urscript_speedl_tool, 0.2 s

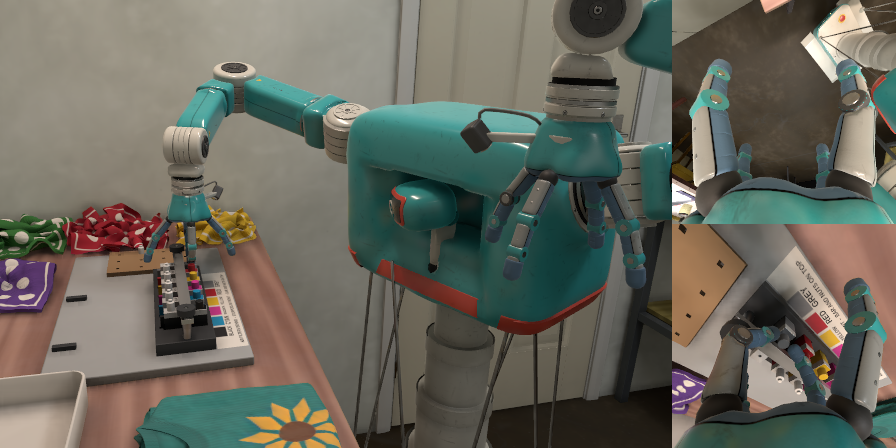R -269 408 1066, -1 100 1, 32 1 -95, 18, tips 0 -16 122, 79 0 120, 0 16 122, -78 0 120. L 216 187 524, 0 100 -1, -64 1 77, 126, tips 0 73 123, 73 0 123, 0 -73 123, -73 0 123. Base. Camera 488, 1 30 95, 100 -3 0

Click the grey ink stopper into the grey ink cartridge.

speedl(in_tool([0.000, 0.000, 0.000, 0.00, 0.00, 0.00]), a=5) # right
rq_move(214) # right
set_thumb([0.000, 0.000, 0.000]) # right
set_index([0.031, 0.000, -0.027]) # right
set_middle([0.000, 0.000, 0.000]) # right
set_ring([-0.036, 0.000, -0.027]) # right
speedl(in_tool([0.000, 0.000, 0.000, 0.00, 0.00, 0.00]), a=5) # left
rq_move(0) # left
set_thumb([0.000, 0.000, 0.000]) # left
set_index([0.000, 0.000, 0.000]) # left
set_middle([0.000, 0.000, 0.000]) # left
set_ring([0.000, 0.000, 0.000]) # left
set_base([0.000, 0.000, 0.00])
